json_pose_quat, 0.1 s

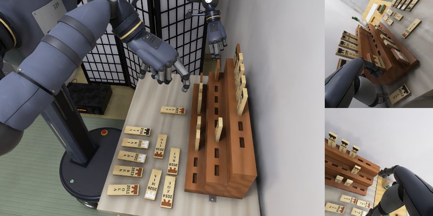R 540 -102 1205, 0 -1 -100, 100 0 0, 96, tips 15 -12 123, 24 105 124, 6 106 125, -10 40 67, -21 39 59. L 602 379 970, 30 5 -95, -24 97 -3, 43, tips 15 -18 124, 23 -76 125, 7 -75 125, -10 -40 66, -21 -39 60. Base. Camera 708 -489 1585, -27 60 -76, 93 36 -5
{"right": {"position": [0.540, -0.102, 1.205], "rotation": [0.002, 0.707, 0.707, -0.003], "gripper": 0.096, "thumb": [0.015, -0.012, 0.123], "index": [0.024, 0.105, 0.124], "middle": [0.006, 0.106, 0.125], "ring": [-0.010, 0.040, 0.067], "little": [-0.021, 0.039, 0.059]}, "left": {"position": [0.602, 0.379, 0.970], "rotation": [0.152, -0.123, 0.981, 0.005], "gripper": 0.043, "thumb": [0.015, -0.018, 0.124], "index": [0.023, -0.076, 0.125], "middle": [0.007, -0.075, 0.125], "ring": [-0.010, -0.040, 0.066], "little": [-0.021, -0.039, 0.060]}, "base": [0.000, 0.000, 0.000]}

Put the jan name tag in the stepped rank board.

{"right": {"rotation": [0.000, 0.707, 0.707, -0.002], "middle": [0.005, 0.106, 0.125], "ring": [-0.010, 0.040, 0.066]}, "left": {"position": [0.625, 0.396, 0.974], "rotation": [0.083, -0.129, 0.988, 0.000], "ring": [-0.010, -0.040, 0.065]}}
